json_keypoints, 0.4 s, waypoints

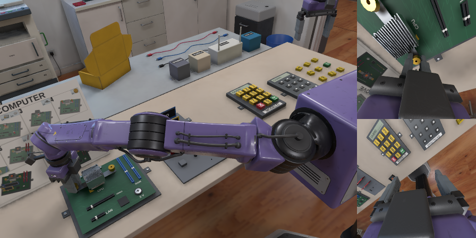R 420 -230 319, 0 0 -100, -39 -92 0, 94. L 456 709 41, 0 0 -100, -79 62 0, 21. Base. Camera -204 612 718, 72 -32 -62, -46 -88 -8
{"right": {"points": [420.1, -229.5, 439.5, 442.5, -177.3, 319.4, 398.2, -282.4, 319.6]}, "left": {"points": [456.5, 709.3, 160.9, 440.2, 721.5, 40.9, 472.3, 696.4, 40.9]}, "base": [0.0, 0.0, 0.000]}

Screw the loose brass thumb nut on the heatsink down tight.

{"right": {"points": [420.3, -229.7, 439.4, 442.7, -177.5, 319.3, 398.4, -282.5, 319.5]}, "left": {"points": [456.8, 709.4, 160.7, 445.8, 720.0, 40.7, 467.2, 698.2, 40.7]}}
